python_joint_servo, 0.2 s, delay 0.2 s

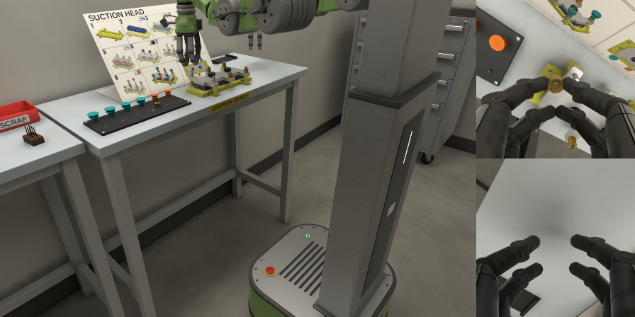R joints 9 10 56 43 126 140 -14, 574 -279 954, 0 0 -100, -64 77 0, 33, tips 19 -24 147, 18 25 147, -18 24 147, -18 -24 147. L joints -12 0 68 43 121 146 -104, 537 101 968, -1 1 -100, 53 -85 -2, 12, tips 18 13 147, 18 -14 147, -18 -6 144, -18 7 144. Torso joints 755. Base. Camera -378 822 1258, 60 -62 -51, -73 -69 -2
right.servo_j([0.163, 0.168, 0.985, 0.757, 2.195, 2.449, -0.236])
right.gripper.move(0.033)
right.move_thumb(0.019, -0.024, 0.147)
right.move_index(0.018, 0.025, 0.147)
right.move_middle(-0.018, 0.024, 0.147)
right.move_ring(-0.018, -0.024, 0.147)
left.servo_j([-0.214, -0.004, 1.189, 0.757, 2.111, 2.540, -1.820])
left.gripper.move(0.012)
left.move_thumb(0.018, 0.013, 0.147)
left.move_index(0.018, -0.014, 0.147)
left.move_middle(-0.018, -0.006, 0.144)
left.move_ring(-0.018, 0.007, 0.144)
torso.move(0.755)
base.move(0.000, 0.000, 0.000)

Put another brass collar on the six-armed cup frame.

right.servo_j([0.163, 0.166, 0.987, 0.757, 2.195, 2.451, -0.238])
left.servo_j([-0.268, 0.073, 1.059, 0.782, 2.178, 2.463, -1.704])
left.gripper.move(0.000)
left.move_thumb(0.018, 0.005, 0.143)
left.move_index(0.018, -0.003, 0.142)
left.move_middle(-0.018, -0.001, 0.142)
left.move_ring(-0.018, 0.002, 0.142)
